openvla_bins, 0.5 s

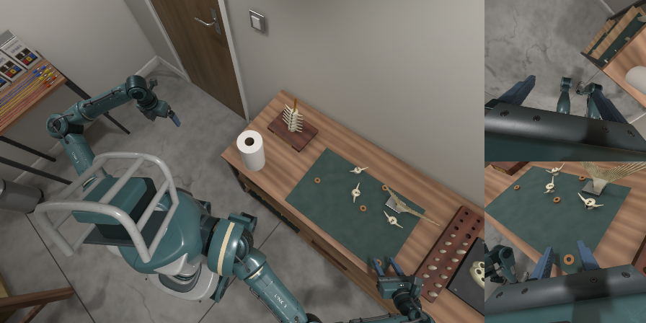R 501 357 827, 6 -45 89, 99 -10 -12, 46. L -318 -168 962, 14 36 92, 94 23 -24, 110. Base. Camera 1032, -14 -36 -92

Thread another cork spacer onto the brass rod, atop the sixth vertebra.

131 142 152 128 128 128 83 128 128 128 128 128 128 255 128 128 128
